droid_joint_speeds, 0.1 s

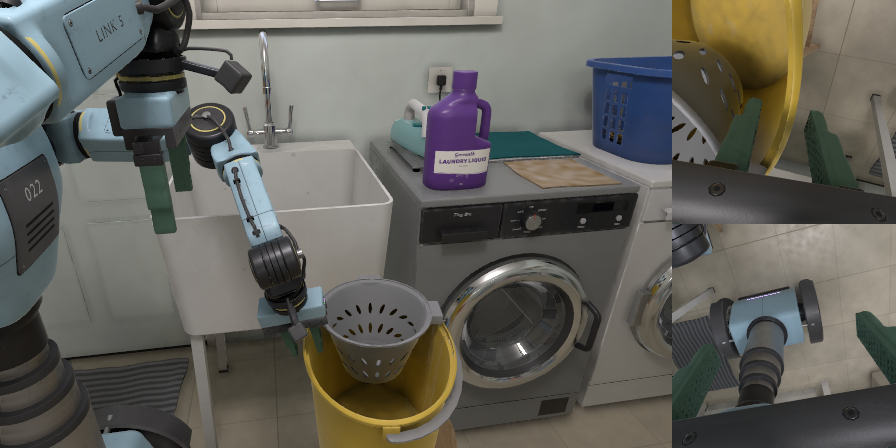R joints 120 42 -83 112 122 -105 76, 336 -162 1077, 0 0 -100, 0 -100 0, 110. L joints 92 -2 -122 76 85 -66 -15, 485 -7 711, 21 15 -96, -97 13 -20, 36. Torso joints 161. Camera 447 -649 1264, 13 89 -43, 99 -15 -1

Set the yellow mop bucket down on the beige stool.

[0.00, 0.00, 0.00, 0.01, 0.00, 0.00, 0.00, 0.00, 0.48, 0.05, 0.15, 0.34, 0.34, -0.21, 0.06, 0.67, 0.002]
